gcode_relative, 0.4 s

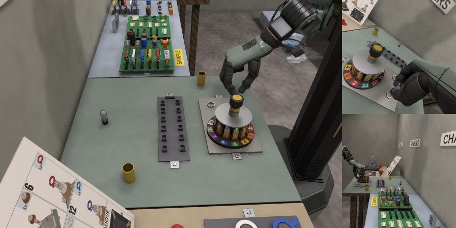R 330 264 76, 0 0 -100, 100 9 0, 9, tips 20 41 148, 31 70 150, 8 68 150, -13 51 67. Camera 454 967 572, 9 -74 -66, -99 -12 1

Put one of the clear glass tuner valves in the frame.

G91 G1 X-1.1 Y-0.8 Z-11.4 A0.0 B0.0 C0.0 S0.0
M100 (thumb) -0.2 -5.6 1.9
M100 (index) 0.6 1.5 0.3
M100 (middle) 0.6 2.3 1.2
